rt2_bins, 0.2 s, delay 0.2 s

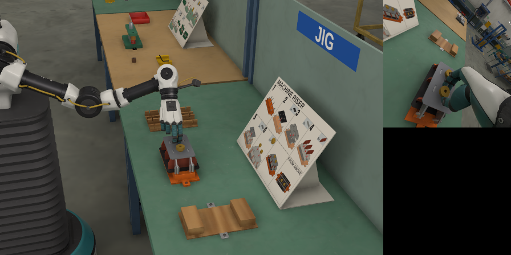R 601 -408 99, 0 0 -100, -12 -99 0, 22, tips 11 28 124, 24 66 125, 6 64 125, -10 43 56, -22 42 51. Base. Camera 267 -1795 960, 24 83 -50, 96 -27 1

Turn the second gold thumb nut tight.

0 127 128 128 128 128 123 230 129 129 128 128 128 128 128 126 128 128 128 129 128 127 129 128 128 128
